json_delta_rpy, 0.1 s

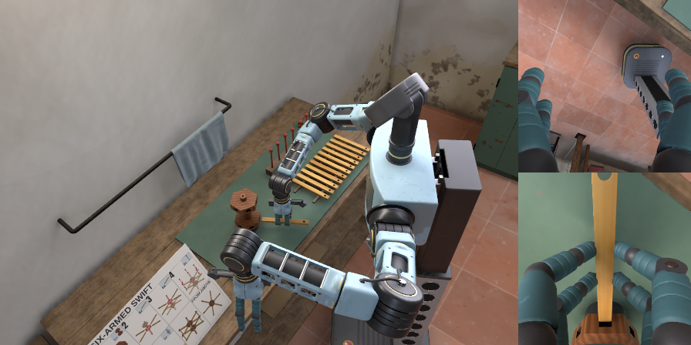R 419 -114 69, 0 0 -100, -1 100 0, 12, tips 19 -14 130, 19 14 131, -19 14 131, -19 -14 131. L 390 420 482, 0 0 -100, 0 -100 0, 112, tips 19 66 131, 19 -66 131, -19 -66 131, -19 66 131. Base. Camera 199 839 1404, 20 -65 -73, -98 -17 -11

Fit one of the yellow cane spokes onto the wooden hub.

{"right": {"position": {"x": 3.6, "y": 0.3, "z": 0.0}, "grip": 0.00}}
